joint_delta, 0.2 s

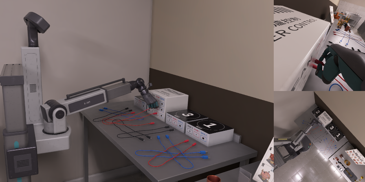R joints -12 100 179 -36 -83 103, 785 46 78, 38 9 -92, 11 -99 -5, 0, tips 14 37 104, 19 58 103, 7 33 70, -8 28 64, -17 31 57. Torso joints 452. Base. Camera -127 -1646 683, 40 89 -24, 92 -40 3

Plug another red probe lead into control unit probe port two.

R499499505501500497501t506521485i505481485m500500500r500500498l501500501 B500500500
